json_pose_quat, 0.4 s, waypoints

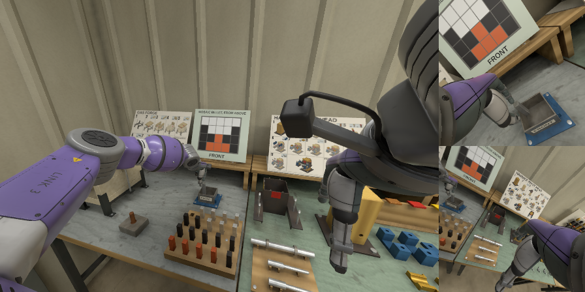R 409 -18 1103, 0 0 -100, 100 0 0, 96, tips 15 -12 123, 21 106 124, 4 106 125, -13 107 122. L 689 423 866, 5 6 -100, -96 -28 -7, 13, tips 15 -27 124, 16 -67 125, 7 -43 71, -10 -40 65. Base. Camera 188 45 1279, 82 46 -34, 49 -87 0
{"right": {"position": [0.409, -0.018, 1.103], "rotation": [0.000, -0.707, -0.707, 0.000], "gripper": 0.096, "thumb": [0.015, -0.012, 0.123], "index": [0.021, 0.106, 0.124], "middle": [0.004, 0.106, 0.125], "ring": [-0.013, 0.107, 0.122]}, "left": {"position": [0.689, 0.423, 0.866], "rotation": [0.040, -0.800, 0.598, -0.003], "gripper": 0.013, "thumb": [0.015, -0.027, 0.124], "index": [0.016, -0.067, 0.125], "middle": [0.007, -0.043, 0.071], "ring": [-0.010, -0.040, 0.065]}, "base": [0.000, 0.000, 0.000]}

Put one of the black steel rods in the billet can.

{"left": {"position": [0.527, 0.376, 0.867], "rotation": [0.021, -0.799, 0.601, -0.010], "middle": [0.006, -0.044, 0.075], "ring": [-0.010, -0.040, 0.066]}}
